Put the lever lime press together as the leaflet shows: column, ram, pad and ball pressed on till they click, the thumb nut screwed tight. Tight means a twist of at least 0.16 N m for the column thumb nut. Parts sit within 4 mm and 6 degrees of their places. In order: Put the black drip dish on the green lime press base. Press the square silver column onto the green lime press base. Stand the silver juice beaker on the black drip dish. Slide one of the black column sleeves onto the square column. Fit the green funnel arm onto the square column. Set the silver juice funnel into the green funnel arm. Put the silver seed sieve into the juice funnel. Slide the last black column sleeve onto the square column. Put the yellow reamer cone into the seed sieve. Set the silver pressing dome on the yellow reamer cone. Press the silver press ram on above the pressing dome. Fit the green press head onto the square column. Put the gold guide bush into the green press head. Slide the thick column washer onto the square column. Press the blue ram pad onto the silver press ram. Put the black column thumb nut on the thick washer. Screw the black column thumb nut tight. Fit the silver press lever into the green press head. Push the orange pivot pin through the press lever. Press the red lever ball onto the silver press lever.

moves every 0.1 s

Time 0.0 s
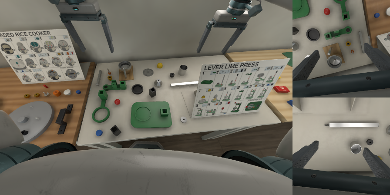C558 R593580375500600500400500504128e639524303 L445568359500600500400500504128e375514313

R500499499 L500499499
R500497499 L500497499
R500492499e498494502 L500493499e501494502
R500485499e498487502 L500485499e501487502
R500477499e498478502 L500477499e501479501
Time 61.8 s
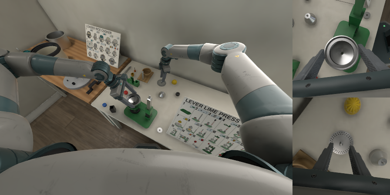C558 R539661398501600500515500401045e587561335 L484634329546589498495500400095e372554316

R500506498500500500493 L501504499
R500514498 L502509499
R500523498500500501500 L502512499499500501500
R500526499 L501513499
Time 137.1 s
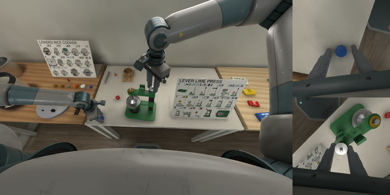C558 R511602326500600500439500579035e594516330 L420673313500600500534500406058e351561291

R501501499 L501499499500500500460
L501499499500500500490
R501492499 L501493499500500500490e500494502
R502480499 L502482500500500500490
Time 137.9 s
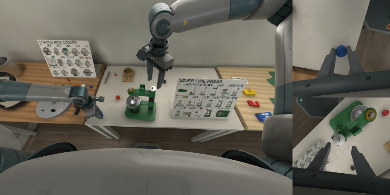C558 R514596331500600500437500578059e599514328 L423663314501600500531500405031e351556291

R532513564500490500500e521522499 L530435508500509500500
R531523564501490500500 L532435508500510500500
R530532562501490500500 L533435508500510500500e518465527
R529539559501489500500 L534436508500510500500
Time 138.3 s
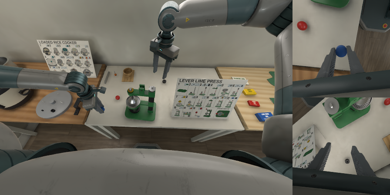C558 R523601353499600499429500570059e604522327 L433640316501600501521500402031e354546296

R528545555501489500500 L536437509500510500500
R527550553501489500500 L538438509499511500500
R525554550502489500500 L541440510499511500500e533460533
R523556547502489500500 L544442511499510500500e538459534
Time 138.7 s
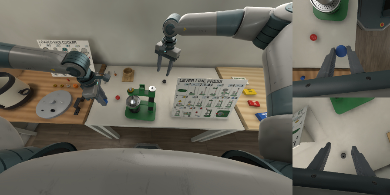C558 R532616370499600499421500561059e605533329 L444621320501600500510500400031e362534306

R521559544502489500500 L547445512500510500500e542459534
R520561542501490499500 L551449513500510500500e545462534
R520563541501490499500 L555455514500510500500e551467535
R519563539501489500500 L560462515500510499500e555472535
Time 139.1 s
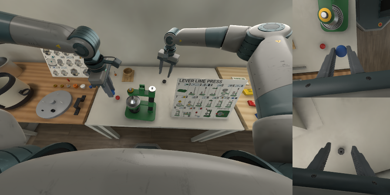C558 R538635384500600499415501552059e601546331 L459605324500600500499500400031e376522316

R518562538502489500500 L561473516500510499500e557479534
R517559535502490500500 L559484515500509499500
R513551529502492500500 L548497512
R510539522502493500500 L532508507500504499500
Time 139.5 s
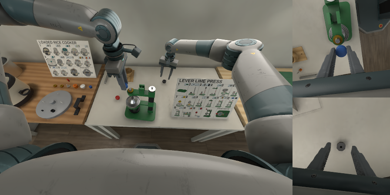C558 R543651395500600499410500543059e595559333 L475598328501600500490500401031e393516326

R506526514 L516512503
hold
L501504499501500500500
hold
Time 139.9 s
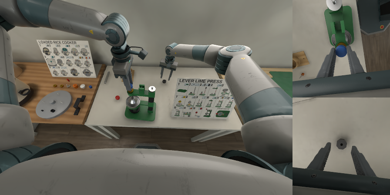C558 R545660399499600500408500539059e592563333 L481601330501600499487500401031e397518329

R500500500
hold
hold
hold
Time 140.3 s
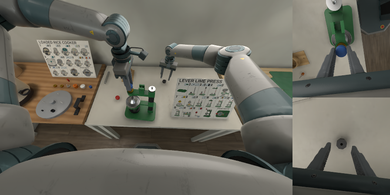C558 R545660400500600500408500539059e591564333 L481602330501600500488500401031e397518329

hold
R500498498
R499498498 L499499498
R499498499
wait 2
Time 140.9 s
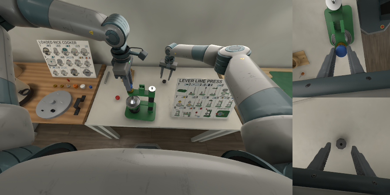C558 R545660400500600500408500539059e591564333 L481602330501600500488500401031e397518329

hold
L501504499
L501508498
L501510498
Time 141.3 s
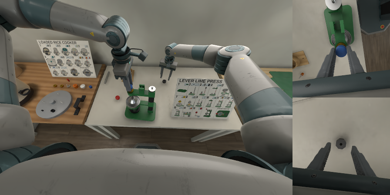C558 R545660400500600500408500539059e591564333 L481603330501600500488500401031e397518329

L500510499
L500509499
L500508499
L500506499
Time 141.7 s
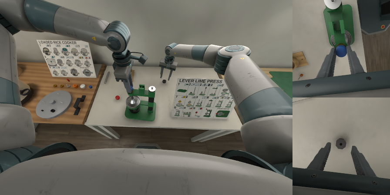C558 R545660400500600500408500539059e591564333 L481606330501600500488500401031e397521330

hold
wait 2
L500505498
L500508498
L500511498
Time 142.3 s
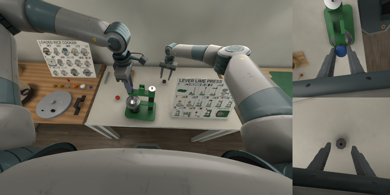C558 R545660400500600500408500539059e591564334 L481606330501600500488501401031e397521331

L500513498
L500514499
L500514499499501500500
hold
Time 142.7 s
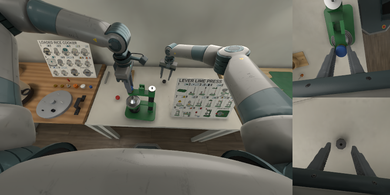C558 R545660400500600500408500539059e591564334 L481607331501600501487501401031e398522331

L499513498
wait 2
L499509498
L499505498e502502501
L499501498e501498500
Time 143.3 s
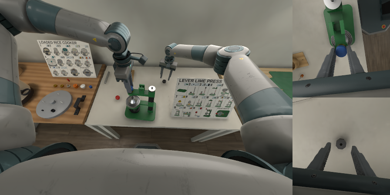C558 R545660400500600500408500539059e591564334 L481607330501600500487500401031e397522331

L500497498
L500493498
L500490498
L500490498
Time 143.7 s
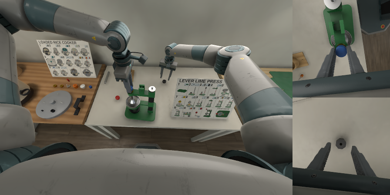C558 R545660400500600500408500539059e591564333 L481606329501600500487500401031e397520330

hold
hold
hold
hold
R500507498 L500502499
